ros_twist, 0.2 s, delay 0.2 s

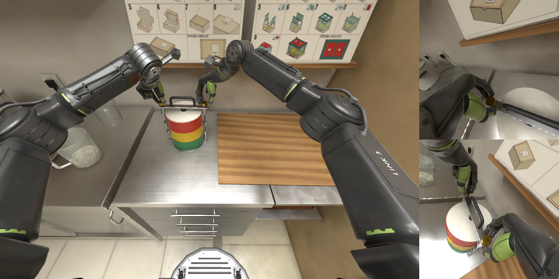R 627 20 225, -14 14 -98, 74 67 -1, 25, tips 15 27 124, 24 67 125, 6 66 125, -10 42 60, -22 41 55. L 631 198 228, 14 -15 -98, -74 -68 0, 21, tips 16 -29 124, 24 -64 125, 6 -66 125, -10 -42 56, -22 -42 50. Base. Head 0 46. Camera 106 0 546, 69 0 -72, 0 -100 0

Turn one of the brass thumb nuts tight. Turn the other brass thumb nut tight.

right_twist: {linear: {x: -0.002, y: 0.001, z: 0.001}, angular: {x: 0.00, y: 0.00, z: 0.00}}
right_gripper: {position: 0.025}
right_thumb: {thumb_x: 0.000, thumb_y: 0.000, thumb_z: 0.000}
right_index: {index_x: 0.000, index_y: 0.000, index_z: 0.000}
right_middle: {middle_x: 0.005, middle_y: 0.000, middle_z: 0.005}
right_ring: {ring_x: 0.000, ring_y: 0.000, ring_z: 0.000}
right_little: {little_x: -0.001, little_y: 0.000, little_z: 0.008}
left_twist: {linear: {x: 0.000, y: 0.000, z: 0.000}, angular: {x: 0.00, y: 0.00, z: 0.00}}
left_gripper: {position: 0.020}
left_thumb: {thumb_x: 0.000, thumb_y: 0.000, thumb_z: 0.000}
left_index: {index_x: 0.000, index_y: 0.000, index_z: 0.000}
left_middle: {middle_x: 0.000, middle_y: 0.000, middle_z: 0.000}
left_ring: {ring_x: 0.000, ring_y: 0.000, ring_z: 0.000}
left_little: {little_x: 0.000, little_y: 0.000, little_z: 0.000}
cmd_vel: {linear: {x: 0.000, y: 0.000}, angular: {z: 0.00}}
head: {pan: 0.00, tilt: 0.00}
